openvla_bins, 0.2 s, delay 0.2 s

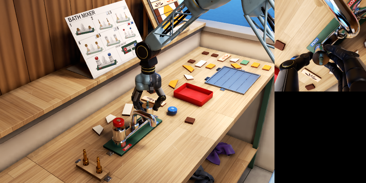R 49 69 1362, 2 87 49, -100 4 -4, 47, tips 0 -34 176, 30 23 176, 0 37 178, -30 22 176. Camera 820, -2 -87 -49

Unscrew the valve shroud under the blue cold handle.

128 128 128 127 62 91 54 128 128 128 128 128 128 128 128 128 128 128 128
